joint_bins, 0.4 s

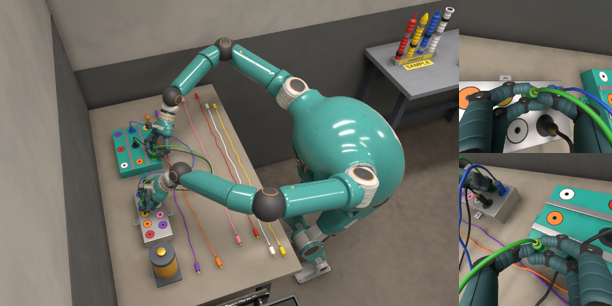R joints 132 85 -103 96 115 -36 93, 664 -226 54, 48 46 -75, 51 -84 -19, 0, tips 0 -8 130, 12 14 133, -12 -4 125. L joints 136 37 -101 67 -94 44 -25, 750 -43 55, 59 -28 -75, -13 -96 25, 0, tips 0 9 129, 12 -14 132, -12 7 127. Torso joints 295. Base. Camera 708 741 1162, -22 -61 -76, -94 33 0

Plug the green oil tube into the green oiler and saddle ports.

130 128 125 131 120 130 140 0 128 128 128 128 128 128 128 128 128 128 128 128 127 128 129 128 0 128 128 128 128 128 128 128 128 128 128 128 128 128
